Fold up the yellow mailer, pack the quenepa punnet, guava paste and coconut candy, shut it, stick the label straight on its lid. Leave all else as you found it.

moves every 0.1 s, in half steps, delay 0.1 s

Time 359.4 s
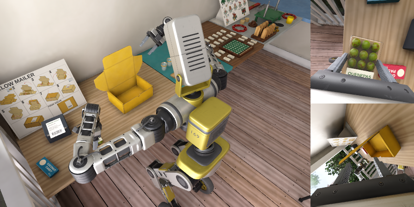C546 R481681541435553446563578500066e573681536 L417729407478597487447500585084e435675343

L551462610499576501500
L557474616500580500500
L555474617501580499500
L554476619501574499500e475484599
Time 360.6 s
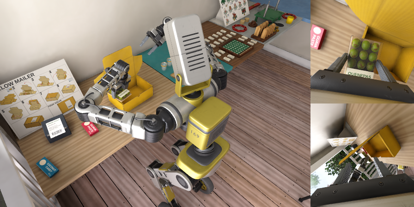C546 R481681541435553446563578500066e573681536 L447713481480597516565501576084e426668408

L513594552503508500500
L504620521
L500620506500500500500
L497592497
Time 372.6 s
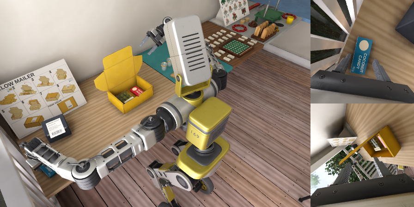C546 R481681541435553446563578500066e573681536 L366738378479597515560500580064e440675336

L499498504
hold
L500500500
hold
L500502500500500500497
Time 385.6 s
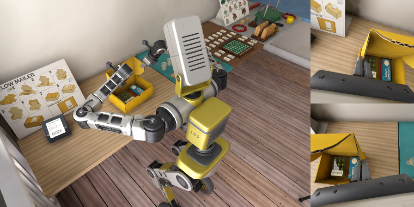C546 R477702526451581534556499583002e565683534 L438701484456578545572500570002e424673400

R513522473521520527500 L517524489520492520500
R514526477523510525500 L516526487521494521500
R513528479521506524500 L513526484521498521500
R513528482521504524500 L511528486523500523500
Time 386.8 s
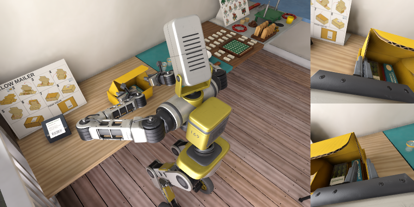C546 R486710510441551563574502568026e562696531 L444713478435539566571499570002e424688395

R545464542446576497500e496386521
R521454535441578494500e490384513
R500442517434572490540e483394500 Le500504500
R487432501425570487540e480394489
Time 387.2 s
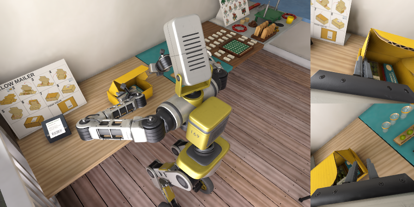C546 R495702515473578556596516524026e559677534 L444713478435539566571499570002e424688395

R476428493422570484540e480392480
R462430482419570484517e473402470
R443440466424566486500e459418462
R415462443432558489500e429452455
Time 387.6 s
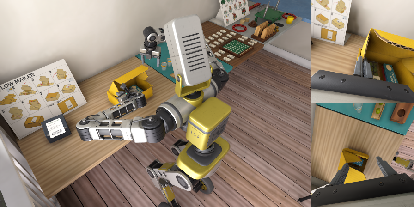C546 R491689515499598519596506474082e554655530 L444713478435539566571499570002e424688395

R393486424441552492500e407492452
R384504415449544492500
R388522417459536493500
R398550421467528496500
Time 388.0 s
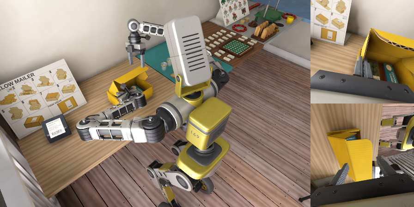C546 R469682500504594466574474438082e536650519 L444713478435539566571499570002e424688395

R422560436477518497500
R459540467
R489514492
hold
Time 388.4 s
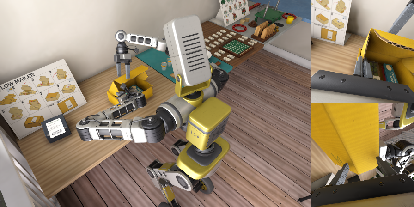C546 R453691487501587450564461434082e523658511 L444713478435539566571499570002e424688395

hold
hold
R492512494 L500500500499500499524
R487522490 L507498496496500496500
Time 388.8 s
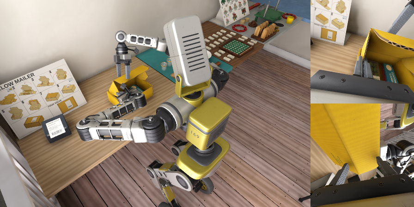C546 R453691487501587450564461434082e523659511 L444713478435539566571499570002e424688395

R490520490 L525484475482500482500
L541472453467500467474
L503478458479508462500
L445494476501516462500e499508357
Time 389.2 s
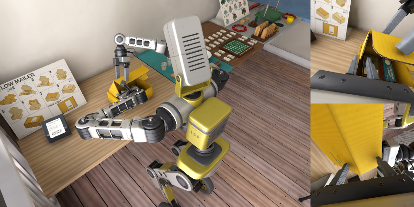C546 R451694486501587450564462434082e522660510 L447711474439550562571499570024e424685395

L405506493516520459500e517532330
L394514510517526452500e527516357
L400518527513528445500e518500417
L419522544507526442500e504514493
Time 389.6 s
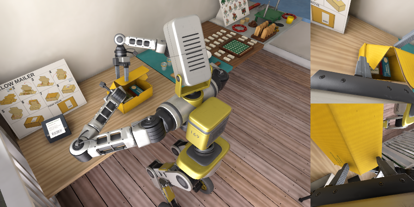C546 R451694485501587450564462434082e522660510 L436710470465565568576477561000e426688366

L439528558503526441500e493530552
L460534562499526442500e492536579
L476532558497524446500
L486534557497522449500
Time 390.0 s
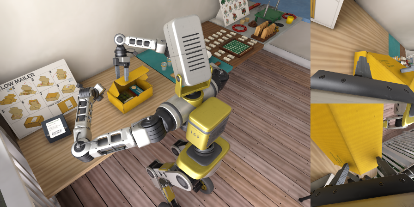C546 R451694485501587450564462434082e522660510 L420716480508568573569443545000e426692373

L494536557497522452500
L517542559497520455500
L535548564497518458500
R499510501504502504500 L554554565497516466500
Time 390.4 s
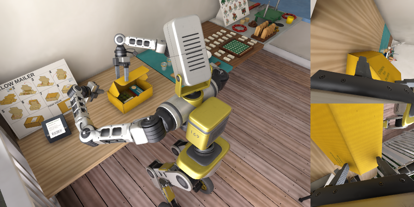C546 R451694485501587450564462434082e522660510 L419724494548558566547420536000e427698395

R496530504514502514500 L575552569499510479500
R493548507521500521509e533502533 L574542557499502490500
R494552508523500523500 L541524530
R492548508524500521500
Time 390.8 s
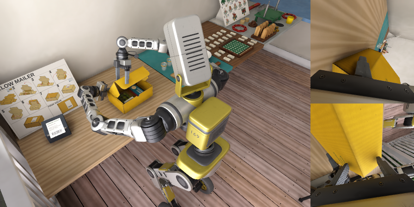C546 R451700486493590458567473430084e526660514 L433734508563548561535412533000e435704413

R492544508523500523490
R492540508523500523479 L499500499500500500500
R496534507524500524500
R500534500525500523500
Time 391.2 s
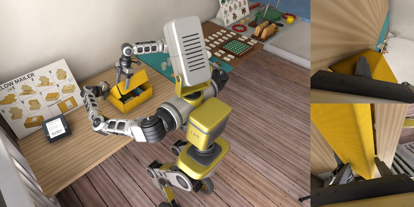C546 R449709488478594473569496428071e531661519 L434735509563548561535412534000e435705413

R506536494523500520500 L497502500
R510536490518500516497
R511534489510500510508
R514528486499500499516e503504503
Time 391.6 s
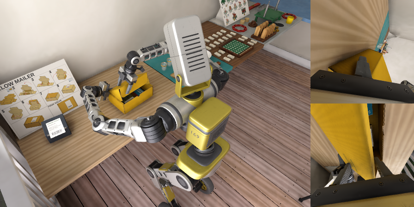C546 R450715487463592489568519429069e536660522 L434735509563548561535412534000e435705413

R517522483483500483500e493512499
R520518480476500476524
R524520476477500477500
R521520479486500483500 L484484490497498503500
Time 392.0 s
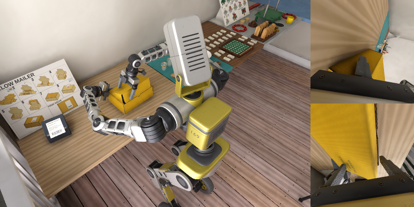C546 R453719484468593483569510428110e536662523 L434735509563548561535412534000e435704413

R514522486 L452452466494494506500
R507522493 L426426441487486510500e459454439
R504524496496500496500 L425424422480476514500e455448412
R503522497 L432432409475470517500
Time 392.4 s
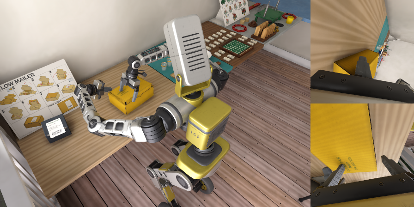C546 R456722481474594478569502428110e536665523 L425726502558554561536416540000e430699406

R503514497 L438440398473464518500
R510488510 L441450390473460518500
R528450537 L442464385475458514500
R545428571497500500500 L442474383480458508540
